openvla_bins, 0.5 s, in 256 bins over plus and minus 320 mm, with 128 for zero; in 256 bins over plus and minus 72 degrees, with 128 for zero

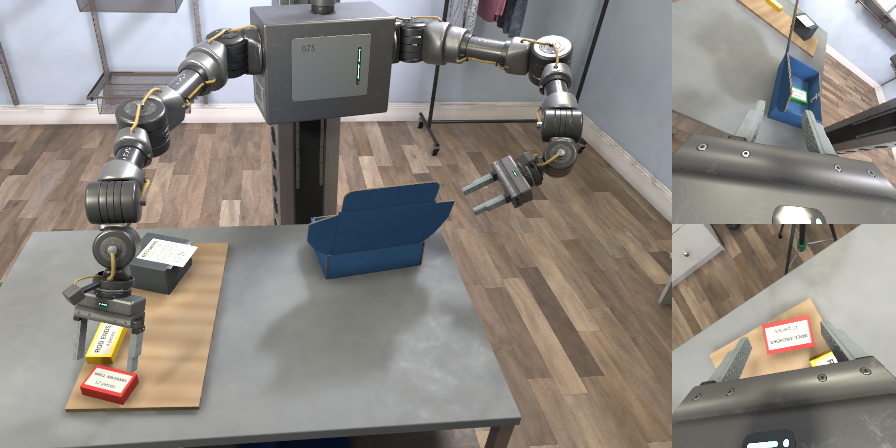R -418 244 999, -15 98 10, -97 -16 18, 98. L 318 -56 1277, -88 43 18, -25 -75 61, 52. Base. Camera 876, 4 -82 -57

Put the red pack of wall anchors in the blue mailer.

127 144 139 128 128 129 226 128 128 128 128 128 128 121 128 128 128
